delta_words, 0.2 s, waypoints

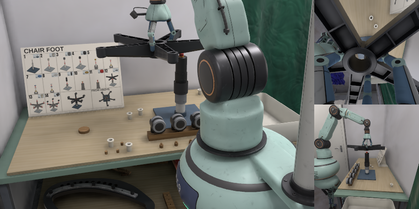R 4 246 1132, 2 100 0, 41 -1 91, 61, tips 0 -58 146, 24 17 147, -23 17 146. Base. Camera 581, -1 40 92, 100 2 0

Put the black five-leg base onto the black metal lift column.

R right 42 up 26 away 18 tipleft 1 close 15t500541491i458474468m542476467 B501500500
